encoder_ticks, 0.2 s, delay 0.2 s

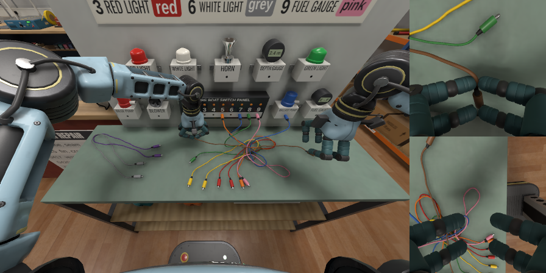R joints 115 80 -96 122 -76 103 48, 374 -321 174, -1 0 -100, -100 8 1, 26, tips 19 -21 109, 19 21 109, -19 21 109, -19 -21 109. L joints 116 9 -129 78 -55 65 151, 523 44 67, 2 0 -100, -14 99 0, 1, tips 19 8 110, 19 -9 110, -19 -9 106, -19 9 106. Torso joints 644. Base. Head 0 48. Camera 132 -2 502, 67 0 -75, 0 -100 0
3354,2959,953,3438,1178,3223,2597,26,19,-21,109,19,21,109,-19,21,109,-19,-21,109,3372,2147,582,2937,1417,2788,3762,1,19,8,110,19,-9,110,-19,-9,106,-19,9,106,644,0,0,2048,2047,2595

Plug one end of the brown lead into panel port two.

3354,2960,953,3439,1178,3223,2597,25,19,-21,109,19,21,109,-19,20,110,-19,-20,110,3318,2133,530,2955,1399,2706,3891,0,19,0,105,19,2,103,-19,-6,105,-19,4,104,644,0,0,2048,2046,2594
